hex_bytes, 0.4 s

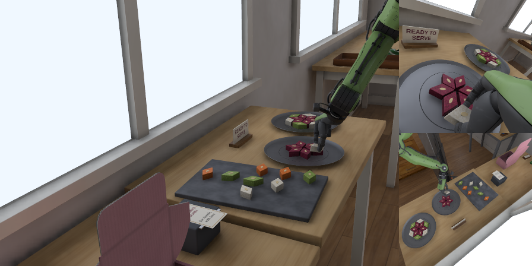R 376 563 1377, -17 99 1, 0 -1 100, 15, tips 15 26 124, 15 68 126, 6 43 66, -10 41 59. Base. Camera 622, -2 34 94, 100 5 0

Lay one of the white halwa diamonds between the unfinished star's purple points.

7C77ED97381C754808FEF7F97CB8057F683380C800800800800800800800800800
